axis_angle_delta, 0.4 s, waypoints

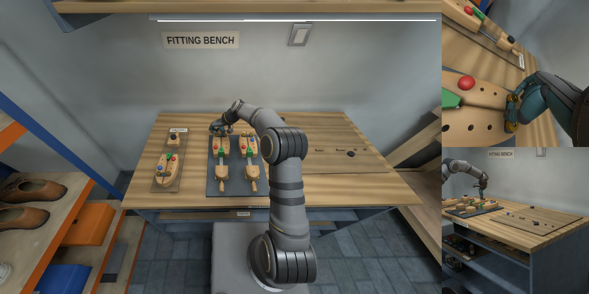R 583 180 59, 0 0 -100, 45 89 1, 9, tips 14 23 91, 15 52 92, 5 37 62. Base. Head 0 49. Camera 18 159 623, 65 0 -76, 0 -100 0

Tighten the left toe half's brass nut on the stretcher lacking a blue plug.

position: 0.0 -0.1 0.0; rotation: -0.02 0.01 -1.00 19.0; gripper: 0.0; thumb: 0.1 0.7 -0.2; index: 0.1 -0.4 -0.2; middle: 0.0 0.0 -0.3
base: 0.0 0.0 0.0
